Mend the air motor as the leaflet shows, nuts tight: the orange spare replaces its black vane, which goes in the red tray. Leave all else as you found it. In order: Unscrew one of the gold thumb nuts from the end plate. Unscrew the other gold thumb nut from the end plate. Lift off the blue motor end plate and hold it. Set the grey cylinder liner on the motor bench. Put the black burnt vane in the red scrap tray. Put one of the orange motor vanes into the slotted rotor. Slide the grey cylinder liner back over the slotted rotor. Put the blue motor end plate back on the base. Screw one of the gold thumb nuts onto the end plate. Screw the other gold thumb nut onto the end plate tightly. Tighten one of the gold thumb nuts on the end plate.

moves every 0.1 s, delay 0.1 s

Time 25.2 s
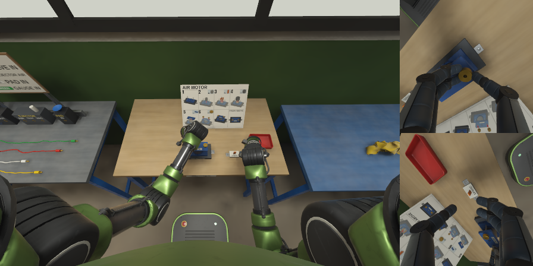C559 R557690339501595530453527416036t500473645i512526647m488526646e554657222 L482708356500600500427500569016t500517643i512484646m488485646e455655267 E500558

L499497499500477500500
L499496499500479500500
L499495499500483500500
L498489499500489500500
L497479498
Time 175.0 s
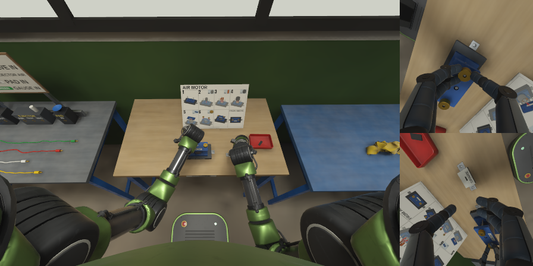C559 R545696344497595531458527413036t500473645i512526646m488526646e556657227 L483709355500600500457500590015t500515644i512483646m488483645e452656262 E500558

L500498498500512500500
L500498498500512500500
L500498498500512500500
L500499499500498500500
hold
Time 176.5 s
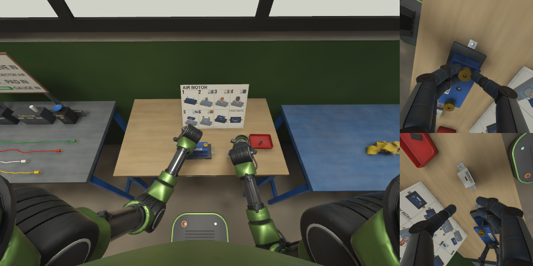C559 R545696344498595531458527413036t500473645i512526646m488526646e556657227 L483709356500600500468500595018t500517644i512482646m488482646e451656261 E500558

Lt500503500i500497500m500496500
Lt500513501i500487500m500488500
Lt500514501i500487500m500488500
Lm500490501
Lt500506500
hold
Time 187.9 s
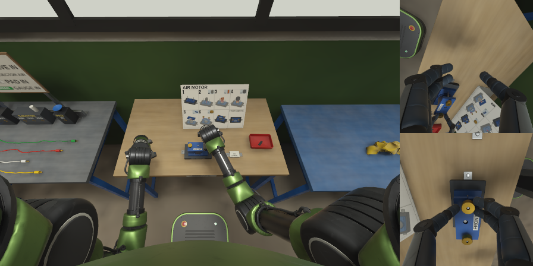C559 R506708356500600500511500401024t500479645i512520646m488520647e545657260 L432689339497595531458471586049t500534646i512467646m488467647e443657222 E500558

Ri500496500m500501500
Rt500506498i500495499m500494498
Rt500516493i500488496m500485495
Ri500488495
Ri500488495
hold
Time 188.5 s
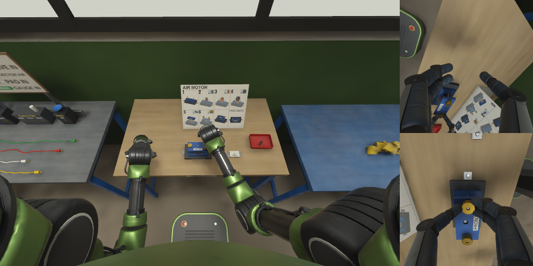C559 R506708356500600500511500401016t500484644i512517646m488518646e545657260 L432689339497595531458471586049t500534646i512467646m488467647e443657222 E500558

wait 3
R500499499500502500500
R500499499500511500500
R501499499500522500500
R501499499500529500500
R501499499500533500500t500515494m500486495
R500499499500534500500t500517492i500487495m500483494
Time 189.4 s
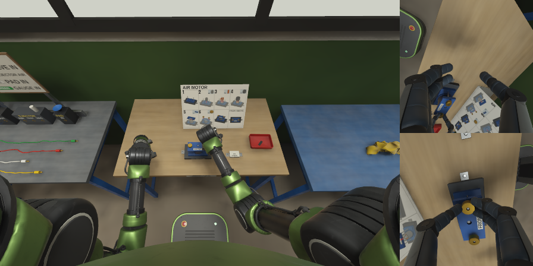C559 R507708356500600500488500401016t500484644i512516646m488518646e543656261 L432689339497595531458471586049t500534646i512467646m488467647e443657222 E500558

R500499499501533500500t500519490i500485494m500481492
R500499499501527500500t500521490m500480492
R500499499501520500500i500484494
R500499499500515500500t500522489i500483493m500478491
R500499499500513500500
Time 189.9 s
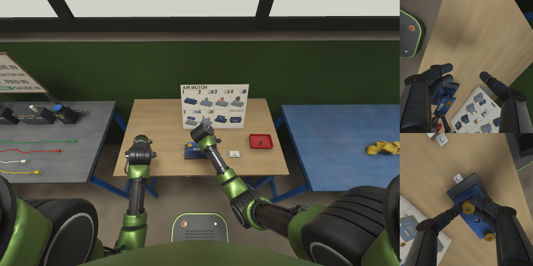C559 R507708356500600500453500412015t500485644i512516646m488518646e541655264 L432689339497595531458471586049t500534646i512467646m488467647e443657222 E500558

R500499499500512500500
R500499499500512500500
R500499499500498500500
hold
hold
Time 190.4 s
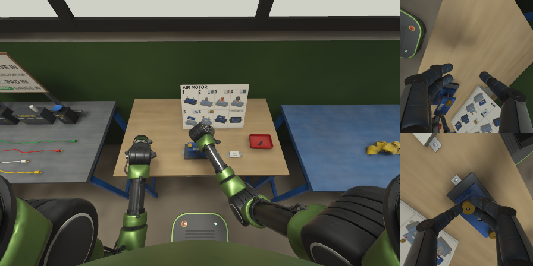C559 R507708356500600500444500417015t500485644i512516645m488518646e539655266 L432689339497595531458471586049t500534646i512467646m488467647e443657222 E500558

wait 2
Rt500515493i500488495m500485494
Rt500505499i500496499m500495499
Rt500499500i500501500m500501500
Rt500498500i500502500m500502500
Rt500497500i500503500m500503500
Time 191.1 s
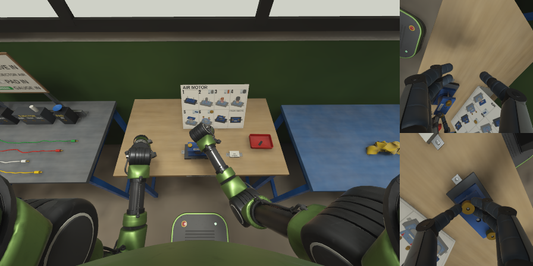C559 R507708356499600500447500415018t500483645i512517646m488519647e540655265 L432689340497595531458471586049t500534646i512467646m488467647e443657222 E500558

Rt500496500i500504500m500504500
Rt500486500i500514500m500512500
Rt500486501i500514501
Ri500510501m500509500
hold
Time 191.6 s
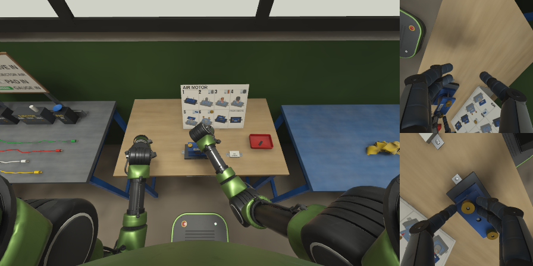C559 R507708356499600500447500415041t500471645i512529646m488529647e540655265 L432689339497595531458471586049t500534646i512467646m488467647e443657222 E500558

Rt500498500i500501500
hold
Rt500499500
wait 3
R501497499
R501487499
R504476498501500500500
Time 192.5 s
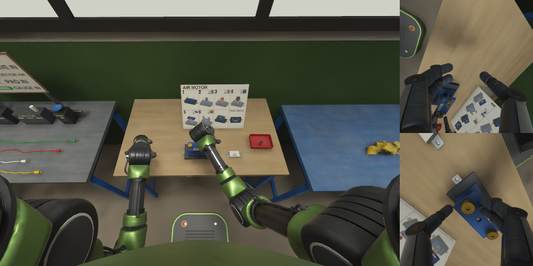C559 R507708356499600500447500415050t500466645i512533647m488533647e540655265 L432689339497595531458471586049t500534646i512467646m488467647e443657222 E500558

R515469494503499500500
R529470489505498500500
R544475484508497499500
R554481481509496499500
R560485480510496499500
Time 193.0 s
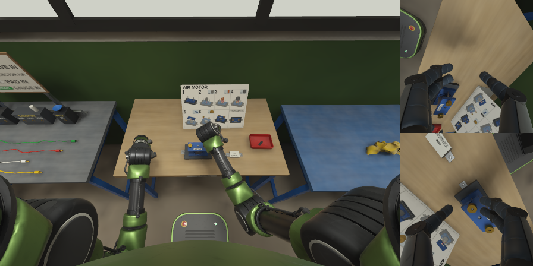C559 R517697353500600506449505414050t500466645i512533647m488533647e544657259 L433689339498595531458471586049t500534646i512467646m488467647e443657222 E500558

R562487479511496499500
R562487479511496498500
R561487479511496497500
R558487480511496497500
R554488481510496498500
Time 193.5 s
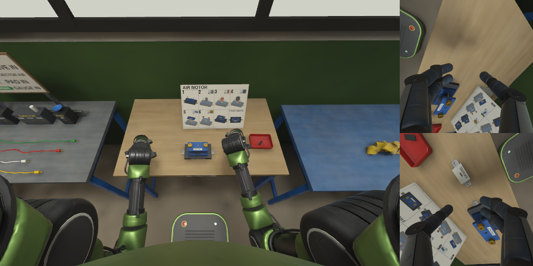C559 R544691345501597523455520413050t500466645i512533647m488533647e554658234 L432689340497595531458471586049t500534646i512467646m488467647e443657223 E500558

R545490484508497498500
R534493488506498499500
R520496493504499499500
R509498496
hold
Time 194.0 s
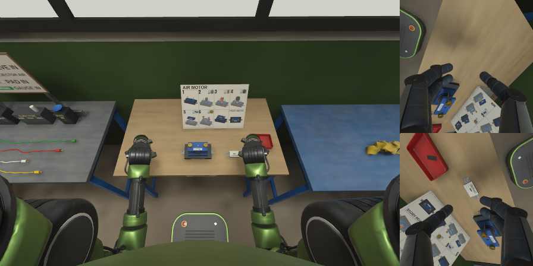C559 R557689341501595530458528414050t500466645i512533647m488533647e554657224 L432688340497595531458471586049t500534646i512467646m488467647e442657223 E500558

hold
hold
hold
hold
hold
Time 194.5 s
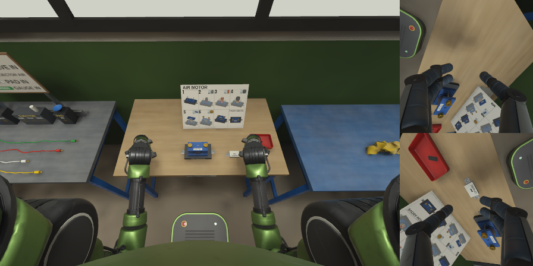C559 R557688340501595531458528414050t500466645i512533647m488533647e554657223 L432689340497595531458471586049t500534646i512467646m488467647e443657223 E500558

hold
hold
hold
hold
hold
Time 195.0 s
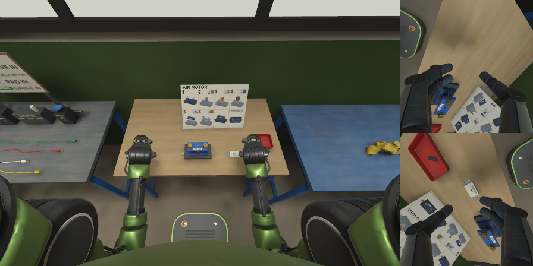C559 R557688340501595531458528414050t500466645i512533647m488533647e554657223 L432689340497595531458471586049t500534646i512467646m488467647e443657223 E500558

done
